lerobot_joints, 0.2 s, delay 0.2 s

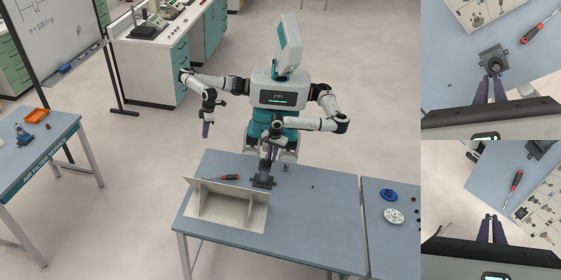R joints 142 71 -124 118 -77 100 -72, 375 -373 261, 6 -13 -99, 92 40 0, 9. L joints 94 14 -88 99 -86 92 63, 400 2 164, 0 1 -100, -37 -93 -1, 14. Torso joints 365. Base. Camera 1636 -54 1348, -74 -17 -65, -20 98 -3
{"right_j1.pos": 141.5, "right_j2.pos": 71.2, "right_j3.pos": -123.7, "right_j4.pos": 117.7, "right_j5.pos": -76.9, "right_j6.pos": 99.6, "right_j7.pos": -71.6, "right_grip.pos": 7, "left_j1.pos": 94.0, "left_j2.pos": 14.1, "left_j3.pos": -88.4, "left_j4.pos": 99.2, "left_j5.pos": -85.9, "left_j6.pos": 92.2, "left_j7.pos": 63.4, "left_grip.pos": 11, "t1.pos": 364.9, "forward.pos": 0.0, "left.pos": 0.0, "turn_left.pos": 0.0}

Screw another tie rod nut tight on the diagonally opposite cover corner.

{"right_j1.pos": 141.6, "right_j2.pos": 71.2, "right_j3.pos": -123.6, "right_j4.pos": 117.7, "right_j5.pos": -76.9, "right_j6.pos": 99.6, "right_j7.pos": -71.6, "right_grip.pos": 0, "left_j1.pos": 94.4, "left_j2.pos": 13.8, "left_j3.pos": -89.0, "left_j4.pos": 99.1, "left_j5.pos": -85.4, "left_j6.pos": 91.5, "left_j7.pos": 79.6, "left_grip.pos": 0, "t1.pos": 364.5, "forward.pos": 0.0, "left.pos": 0.0, "turn_left.pos": 0.0}
